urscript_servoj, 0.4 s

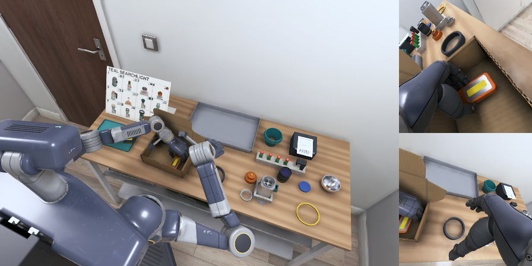R joints 66 70 -62 119 59 -96 58, 454 -254 249, 2 21 -98, 96 -28 -4, 96, tips 15 -12 123, 21 106 124, 4 106 125, -13 107 122, -28 104 102. L joints 5 58 -67 55 80 -64 -55, 514 -85 23, 0 0 -100, 3 100 0, 39, tips 15 -15 124, 21 -69 125, 4 -69 125, -13 -68 122, -28 -65 110. Torso joints 576. Base. Camera -63 -433 1123, 56 23 -80, 39 -92 1
servoj([1.1550, 1.2254, -1.0768, 2.0803, 1.0295, -1.6749, 1.0046]) # right
rq_move(0) # right
set_thumb([0.015, -0.012, 0.123]) # right
set_index([0.021, 0.106, 0.124]) # right
set_middle([0.004, 0.106, 0.125]) # right
set_ring([-0.013, 0.107, 0.122]) # right
set_little([-0.028, 0.104, 0.102]) # right
servoj([0.0859, 1.0053, -1.1693, 0.9675, 1.4019, -1.1248, -0.9578]) # left
rq_move(152) # left
set_thumb([0.015, -0.015, 0.124]) # left
set_index([0.021, -0.069, 0.125]) # left
set_middle([0.004, -0.069, 0.125]) # left
set_ring([-0.013, -0.068, 0.122]) # left
set_little([-0.028, -0.065, 0.110]) # left
set_torso([0.576])
set_base([0.000, 0.000, 0.0000])

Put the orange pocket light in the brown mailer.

servoj([1.1562, 1.2250, -1.0764, 2.0818, 1.0300, -1.6751, 1.0047]) # right
servoj([0.1252, 1.0686, -1.1887, 1.0631, 1.4193, -1.1610, -0.8452]) # left
rq_move(130) # left
set_thumb([0.015, -0.010, 0.124]) # left
set_index([0.021, -0.073, 0.125]) # left
set_middle([0.004, -0.074, 0.125]) # left
set_ring([-0.013, -0.073, 0.122]) # left
set_little([-0.028, -0.071, 0.110]) # left
set_base([0.000, 0.000, 0.0001])
